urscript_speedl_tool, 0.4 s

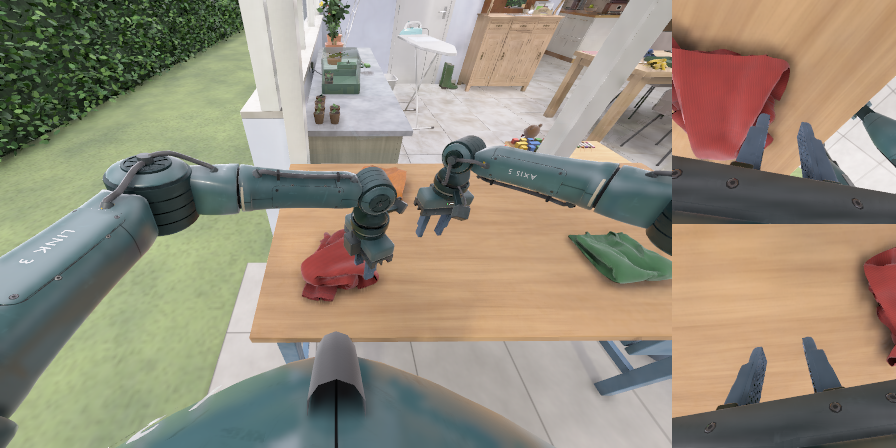R 234 447 429, -6 100 -1, -98 -6 -17, 40. L 62 453 324, 0 100 0, 43 0 -90, 32. Base. Head 0 45. Camera 1376, 0 70 71, 100 0 0

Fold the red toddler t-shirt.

speedl(in_tool([-0.012, -0.010, -0.004, 0.10, -0.01, -0.57]), a=5) # right
rq_move(171) # right
speedl(in_tool([0.025, 0.015, 0.057, 0.00, -0.01, 0.11]), a=5) # left
rq_move(182) # left
set_base([0.000, 0.000, 0.000])
set_head([0.00, 0.00])
